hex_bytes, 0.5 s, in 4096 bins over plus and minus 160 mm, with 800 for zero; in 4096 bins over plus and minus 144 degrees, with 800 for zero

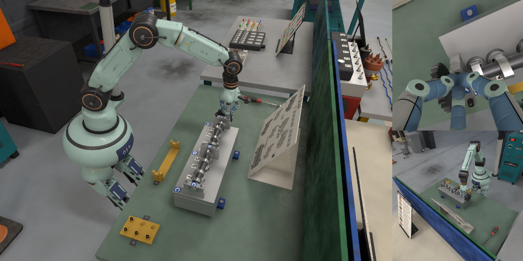R 129 747 954, 0 100 0, -95 0 -31, 0, tips 0 -5 146, 6 4 147, -5 4 147. Base. Camera 945, -1 66 75, 100 2 0

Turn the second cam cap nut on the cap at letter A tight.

8038007C580280653BB38800803801800800800800800800800800800
